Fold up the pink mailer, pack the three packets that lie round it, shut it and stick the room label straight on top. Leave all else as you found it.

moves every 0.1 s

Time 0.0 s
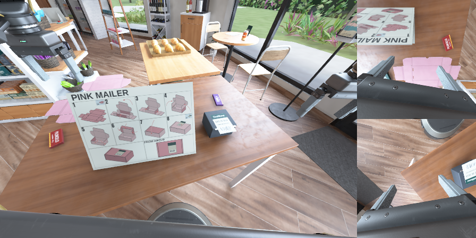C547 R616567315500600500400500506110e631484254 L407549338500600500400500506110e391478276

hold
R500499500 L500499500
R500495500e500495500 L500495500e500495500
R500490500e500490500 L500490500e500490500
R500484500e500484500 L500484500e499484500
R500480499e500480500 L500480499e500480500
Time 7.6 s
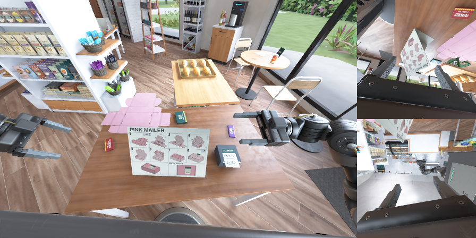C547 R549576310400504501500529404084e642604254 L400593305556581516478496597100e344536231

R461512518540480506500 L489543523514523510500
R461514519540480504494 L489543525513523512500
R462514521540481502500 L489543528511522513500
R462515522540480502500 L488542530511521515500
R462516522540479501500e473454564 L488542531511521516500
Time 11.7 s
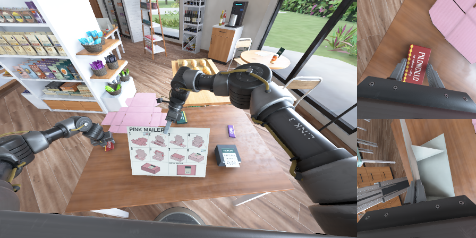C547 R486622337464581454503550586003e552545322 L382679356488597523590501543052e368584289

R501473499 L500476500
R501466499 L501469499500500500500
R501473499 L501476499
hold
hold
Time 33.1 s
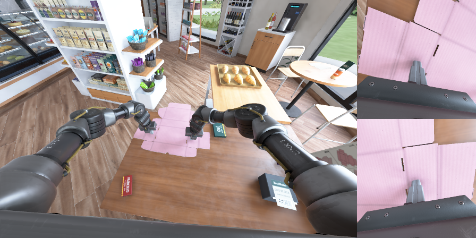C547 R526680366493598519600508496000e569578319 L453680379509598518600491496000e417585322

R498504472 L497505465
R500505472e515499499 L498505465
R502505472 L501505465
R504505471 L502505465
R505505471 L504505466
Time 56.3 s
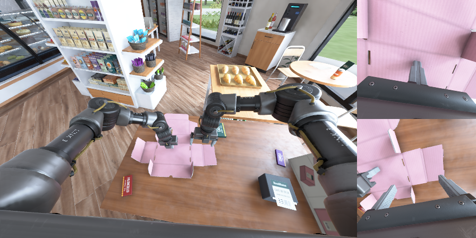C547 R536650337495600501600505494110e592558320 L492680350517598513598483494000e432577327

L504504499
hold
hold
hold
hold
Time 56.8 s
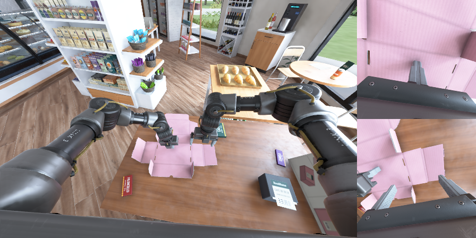C547 R536650337495600501600505494110e592558320 L493680350517598513598483494000e432577327

R520513500
R538526500
R544541499499499501500e531522487
R534548500e519527489
R520555500e507533491
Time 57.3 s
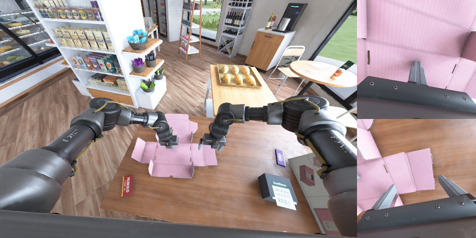C547 R550664337495600500600505495110e602566316 L493680350517598513598483494000e432577327

R507555500e497535493
R500541500e491526497
R496524500
R491509501
R488504501
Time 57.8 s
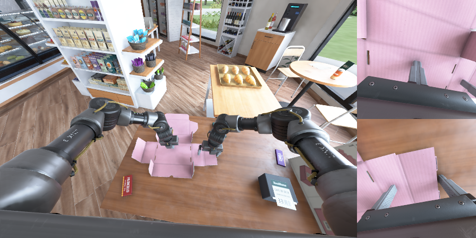C547 R551681337495600500600505495110e599577314 L493680350518598513598483494000e432577327

R489500501
R491498501
R493495501
R492493501
R489487501
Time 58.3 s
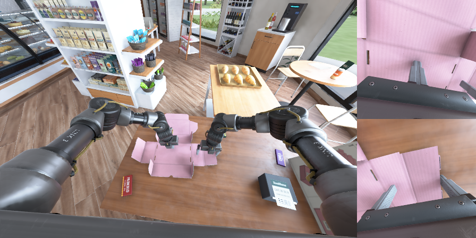C547 R548679337496600500600504494110e597576315 L493680350517598513598483494000e432577327

R485483502
R482480502
R480481502
R478484502
R476487502
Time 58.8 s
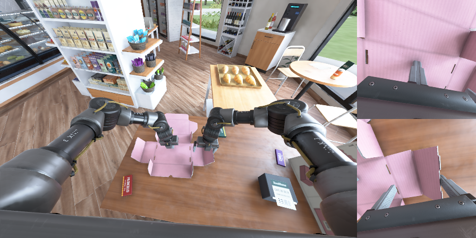C547 R541670337496600500600504494110e594571318 L493680350517598513598483494000e432577327

R475490502
R475491502
R476494502
R480497501
R504500500
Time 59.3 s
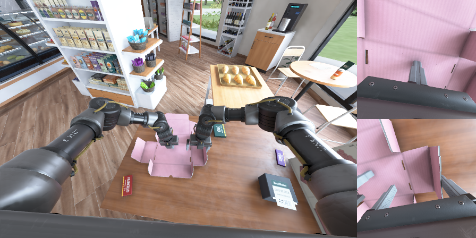C547 R531667338495600500600505495110e586570320 L493680350518598513598483494000e432577327

R530503499
R548503499
R548499499500500501488 L499500498500499500510
R530483504500500500500 L495484492502499501508
R509467510501500499477e508472502 L490466484503500503511
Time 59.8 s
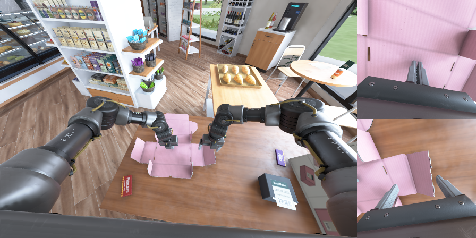C547 R548663338494600500600506495091e600568315 L491676347517598514599484494006e430576327

R491460519502500498500e489468509 L484455477505500504500
R484465525501500498488e478475511 L479457471504499504511
R480475532501500498500 L475464467504499504500
R477484537502500499487 L474469465504499504506
R475495539502500498500 L471476462504500505500
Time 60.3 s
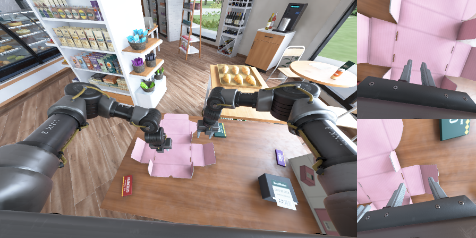C547 R540650353497600503600503495059e591557320 L481658332510597522599491494023e422562328

R473502539502500498487 L468482460504500505505e495484501
R473509536 L466491458504499505500e502492501
R474517533502500499487 L465500458504499504506e506500500
R477526528502500499500 L468515463504499504500e510516499
R481532521502500499500 L473525471504500504500e511527498
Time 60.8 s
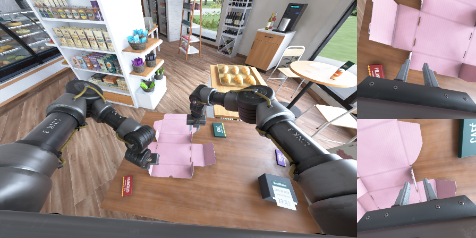C547 R528658369499600505600501495034e565562323 L465658313504596529600498495034e422561329

R489524512502500499500 L483521483503500503500e509524498
R496511505
L499501498
hold
hold
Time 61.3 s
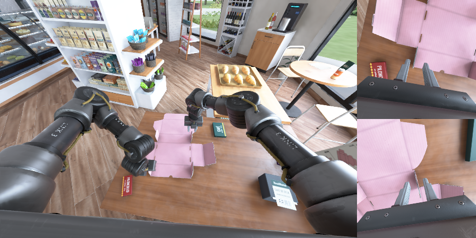C547 R526662371500600506600500495034e557566321 L462661310502595531600500495034e424567328

hold
hold
L499500501
hold
hold
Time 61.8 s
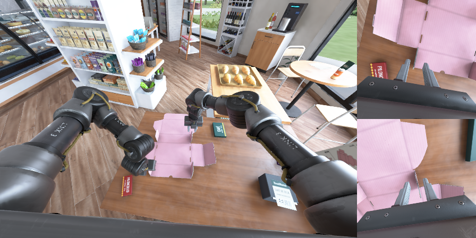C547 R526662371500600506600500495034e558566321 L462661310502595531600500495034e424567328

hold
R499513500500500500496 L500514500500500500496
R499526500 L499527499
R498535500 L498535499
R498532502501500500500 L498532499500500500470
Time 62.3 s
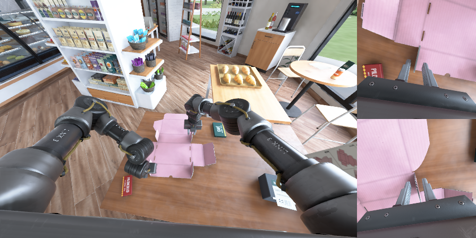C547 R526672371500600506600500495030e553573319 L462672310501595531600500495023e420575326

R497521501501499500470 L501521499
R499508499502500500500 L504508499499500500500
R500499499505500499500 L504499501494500501500
R501496498510500499500 L503497502488499501500
R500494497514500499500 L502495504483499501500
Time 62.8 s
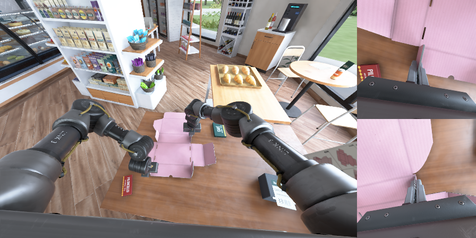C547 R525675371501599513600499495002e555576319 L463675311500597524600501495003e417577325

R500493496516500500500 L501494506481500500500
R500493495518500500500 L501494507479499500500
R500493494519499500500 L501494507479499500500e494484502
R499493493519499500500 L501494508479499501500
R499493493520499500500 L501495509478499501500
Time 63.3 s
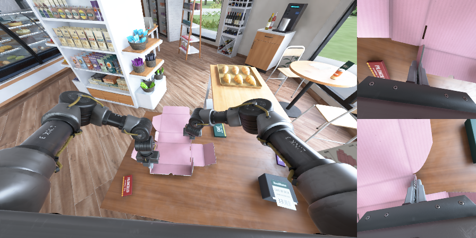C547 R525670368503588547600500494002e571573321 L463671313498599485600501494003e413569326

R499494492520499499500 L501495509478499501500
R499494492519499499500 L501496510479499501500
R499495492517499500500 L500497510480499501500
R499496492515499500500 L500498510481499501528
R499498495510499500500 L501499507488499500500
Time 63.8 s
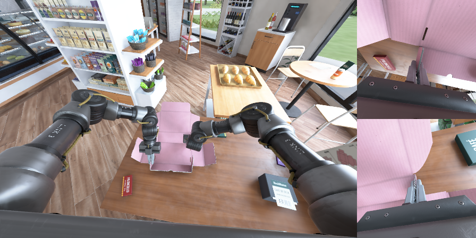C547 R525668364503571570600500495002e574577319 L463669318497587451600500494012e422569328

hold
hold
L499500497
L497500486506500496500
R501500500 L496500473511499491492
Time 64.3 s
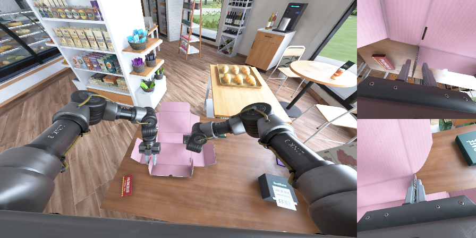C547 R524667364503570571600501495002e574577319 L462669315500589454600497495031e421570327

L495500464514499488500
L497500463515499488500
L502501464515499488500
L509502465514499487493e466513481
L519505469514499487500e481518485
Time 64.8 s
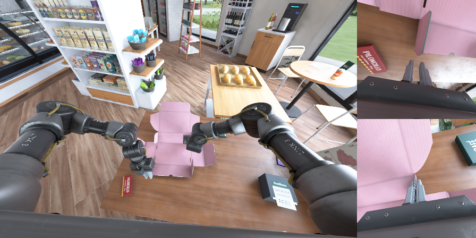C547 R525667364503570571600500495002e574577319 L463669299518595476598480494016e397573318

L528507476514499488500e492525488
L536508485514499488500e501530490
L540508493514499488494e504533489
L542508499515499487500e505535487
L542509501515499487492e503538483
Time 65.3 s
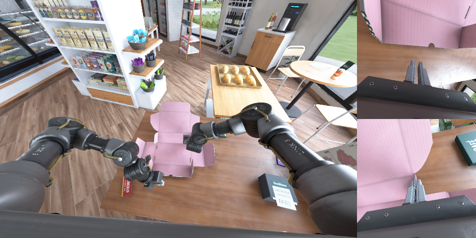C547 R525667364503570571600500495002e574577319 L482673292540591502591460487002e397588313

L542509503515499487500
L542509506515499487500
L540511510515499488500
L535513514514499489500
L522509518510499492500
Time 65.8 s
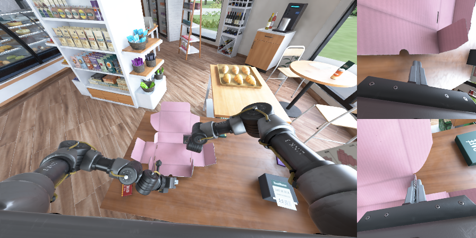C547 R525667364503570571600500495002e574577319 L501678296557579523582448478000e399608300

L509504520
L502498518
L501495512499500500500
L501491509496499503500
L502487510493498506500e519475530
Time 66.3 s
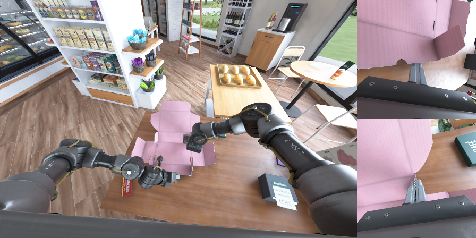C547 R525667365504569572600500495002e574577319 L502677301557579523582447478000e400607302

L502485512491498508500
L502485515489498509500
L501485517488498510500
L501485520488498511500
L501486523487498513500
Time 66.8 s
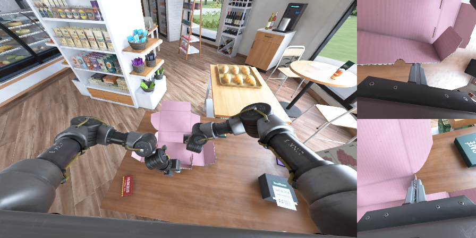C547 R525667365504568573600500494002e574577319 L503669308543590507590458491000e413591318

L501490525488499512500
L501500525492499509500
L500513521
L499526513
L499534506
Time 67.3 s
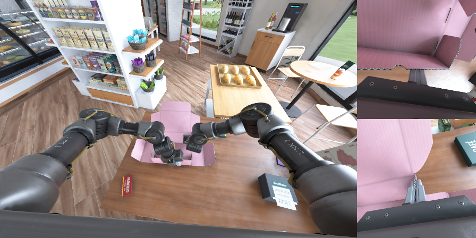C547 R525667365504569572600500495002e574577319 L503674317534594498594466495000e422586323

L499525501500500500500
L500510501
hold
hold
R499500494 L500502502
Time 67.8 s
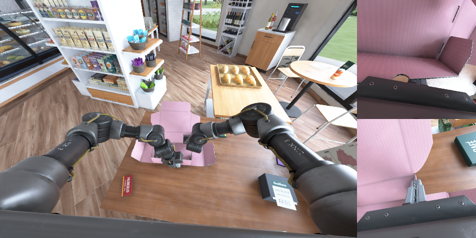C547 R525667365504569572600501495002e574577319 L503678317533594498594467495000e423589321

R499500489
R498501485 L500501503
R497502482 L501501505
R495502480496498500500e499503499
R495504479494498500500
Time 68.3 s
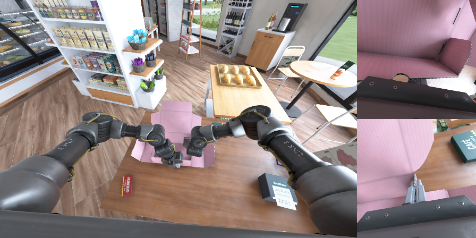C547 R525667360505567574600500493003e574580319 L503678317532595497594468494000e423589322

R495506479493498500500
R495507479493498500500
R495509479493497500500
R495511479492498501500
R496514481492498500500
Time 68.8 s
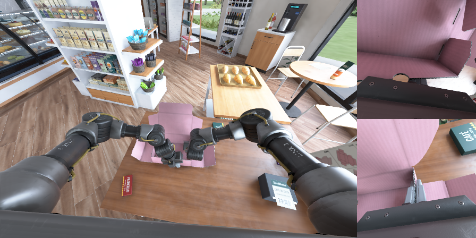C547 R525668354505570571600500493003e575582318 L503678318533594497594467495000e423589322

R496516481493498500500
R496517483
R496517486
R497515493 L501502503
R497512498 L498500498
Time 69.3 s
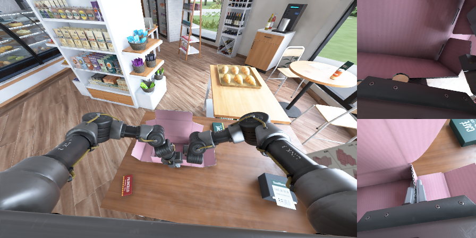C547 R525672350504573568600500493003e575586317 L503678318533594499594467494000e423590322

R497510501 L483494490502499498500
L465488483505500498500e458493493
L450483485507500497500e444488488
L447482493507500497500
L446483501507500498500
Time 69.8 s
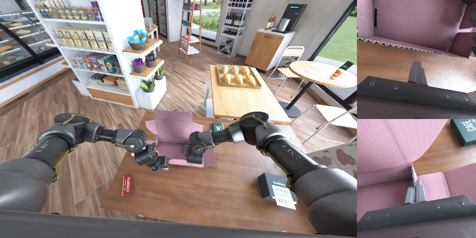C547 R524672349504573568600500494002e575585317 L484671312536593509593464491000e403586318

L446483506508501498500
L445484510508501498500
L446485513508501498500
L447487517508500498500
L447488521508500498500e453479458
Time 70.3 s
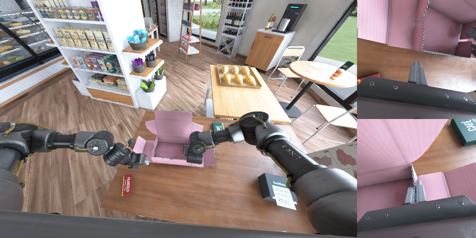C547 R524672349504573568600500494002e575585317 L457663317539589522592464485000e373578300

L447491525507500498500
L448492530508501498500
L450496533508500498500
L453499536508500499500
L458504541508500498500
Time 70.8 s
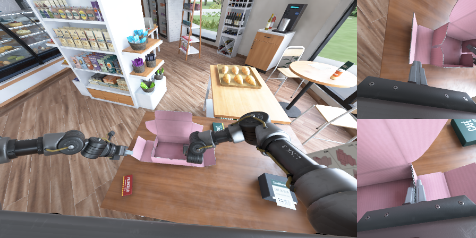C547 R524672349504573568600500494002e575585317 L432660332542585534591463479000e357570282

L463509546508501498500
L474518549508500498500
L485523547508500499500e512514515
L494518531e510510513
L498508514502500500500
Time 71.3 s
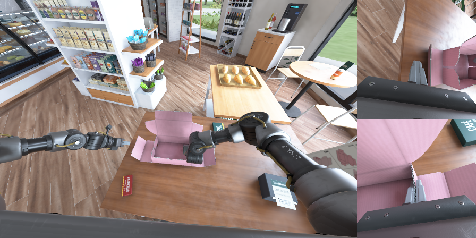C547 R524672349504573568600500494002e575585317 L422667351544579542590464474000e359573284

hold
hold
hold
hold
L500502502
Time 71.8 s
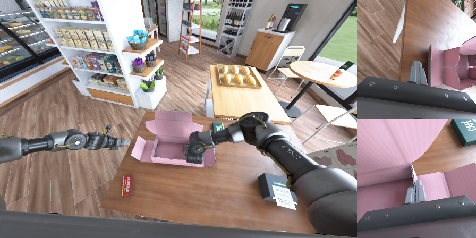C547 R524672349504573568600500494002e575585317 L422667351544579543590464474000e359574284

L501503503
hold
hold
hold
L513513509500502499500
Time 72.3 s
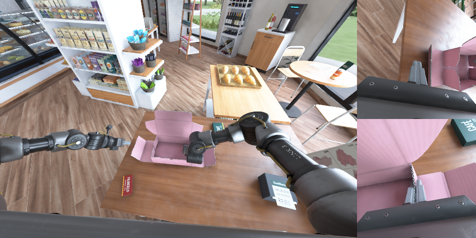C547 R524672349504573568600500494002e575585317 L422667351544579543590464474000e359574284

L524523514501504499500
L529521512
L523510505500502499500
L521502500499504494500
L522503499499507489500
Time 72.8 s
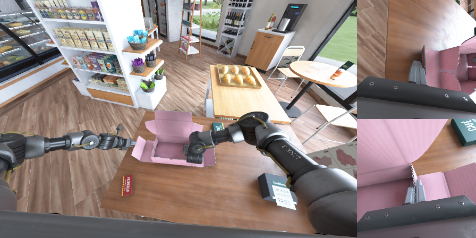C547 R524672350504573568600500494002e574585317 L435674354552576540585459468000e366581291

L519512500499507488500
L517520500499506490500
L512516501
L510506501
L509495501
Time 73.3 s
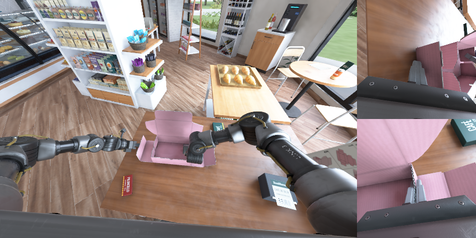C547 R524672349504573568600500494002e575585317 L441679354562570535578449463000e370587292

L510489500500500499510
L510486500499501498507
L510486500499503496522
L510487501499504494500
L510488501499505491535
